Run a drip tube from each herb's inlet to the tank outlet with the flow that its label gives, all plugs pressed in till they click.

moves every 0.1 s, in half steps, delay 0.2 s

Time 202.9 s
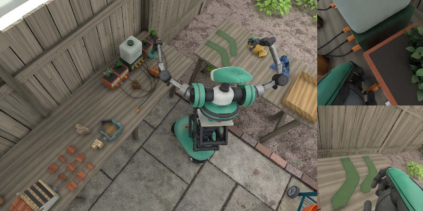C565 R725842557478597499494500600017t517524606i517570608m506543575r490540566l478539559e777845478 L515910578511587548558455568002t517466607i519444608m506455562r490456555l478457550e545871492

Lt501483490i503517488m500500501
Lt502480487i504520485
Lt503477485i505522482
Lt504473481i506525478
L496498502t503477484i505522482m500500499
L492500505t502481488i504519486m500499498r500500499l500499499
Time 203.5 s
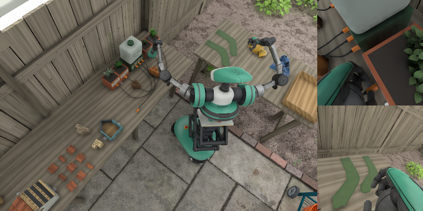C565 R725842557478597499494500600017t517524606i517570608m506543575r490540566l478539559e777845478 L515910579511587548558455568002t517466607i519444608m506455563r490456555l478458551e545871492

L490500507t501484491i503516489
L488500507t502481489i504518487m500500499
Lt503479486i505521483m500501501l500500501
Lt504476484i505523481r500500501
Lt504474481i506525478
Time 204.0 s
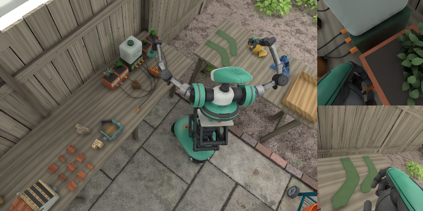C565 R725842557477597499494500600017t517524606i517570608m506543575r490540566l478539559e777845478 L513910579511587548558455568002t516466607i519444608m506454561r490456555l478457550e546871493

Lt505471479i507527476m500500501
hold
Lt504477485i505522483
L498500500t501492496i502509495
L500500500t500501500i500500499m500500499
Lt500502500i500499500
Lt500503500i499498500
